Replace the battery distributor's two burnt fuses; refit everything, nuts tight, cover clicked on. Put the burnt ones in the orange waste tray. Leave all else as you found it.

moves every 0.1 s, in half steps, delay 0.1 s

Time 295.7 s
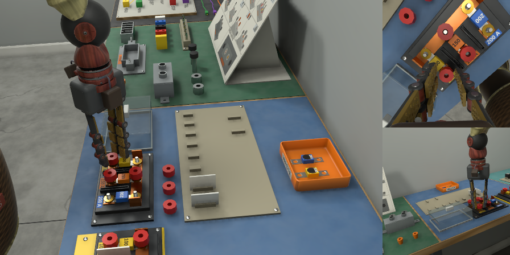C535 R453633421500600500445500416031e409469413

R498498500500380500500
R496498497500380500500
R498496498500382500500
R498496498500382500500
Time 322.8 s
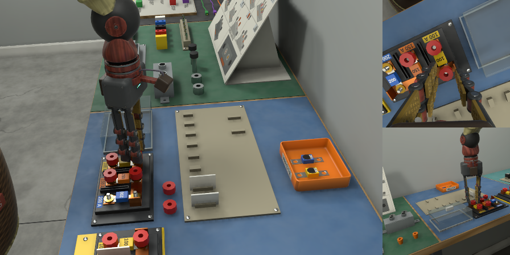C535 R466632423501600500528500596031e413472413

hold
hold
hold
R498498500
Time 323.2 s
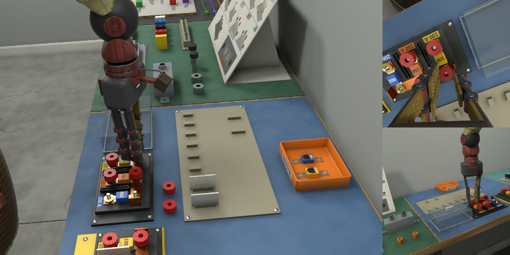C535 R466632423501600500528500596023e413472413

hold
R498498500500508500495
R498498500500550500500
R498498500500594500500
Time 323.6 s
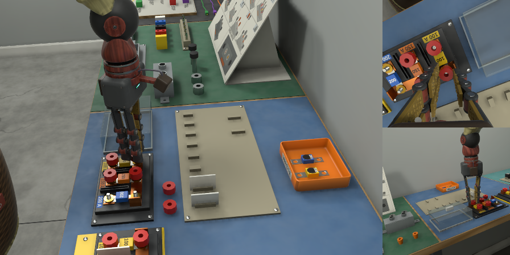C535 R466632423501600500531500595023e413472413

R498498500502616500500
R498498500502620500500
R498498500500620500500
R498498500500618500500
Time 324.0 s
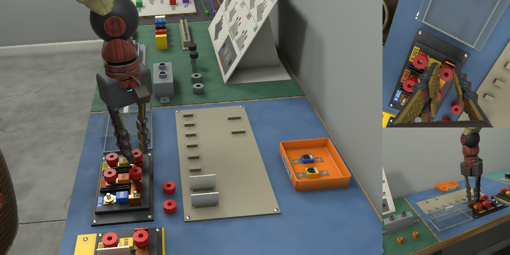C535 R466632423501600500589499545023e413472413

R498498500502618500500
R498498500502620500500
R498498500502620500500
R498498500502620500500
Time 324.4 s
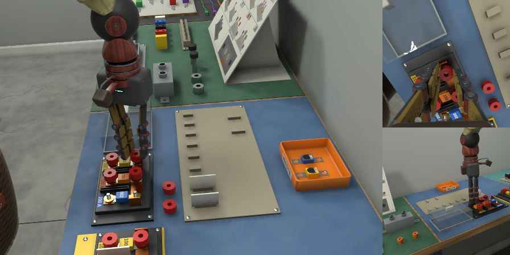C535 R466632423501600500591499459023e413472413

R498498500502620500500
R496498499502618500500
R496498499502618500500
R496498499502620500500
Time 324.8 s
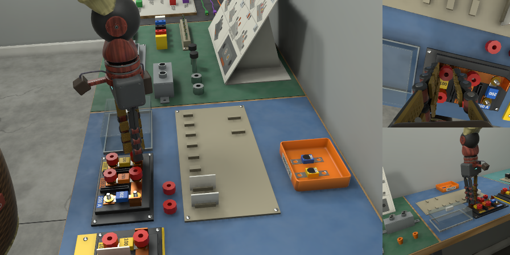C535 R466632423500600500525500403023e413472413

R496498499500620498500
R496498499500620500500
R496498499502620500500
R496498499502618500500
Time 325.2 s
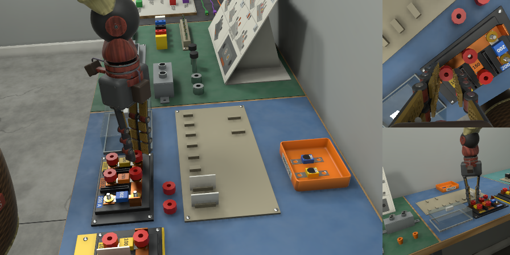C535 R466632422501600500439500420023e413472413

R496498499502618500500
R496498499502620498500
R498498500500620498500
R498498500500620500500
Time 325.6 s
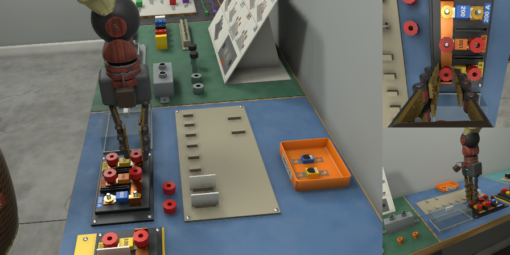C535 R466632422501600500400501498023e413472413

R498498500500618500500
R498498500502610500510
R498498500502570500507
R498498500500526500500
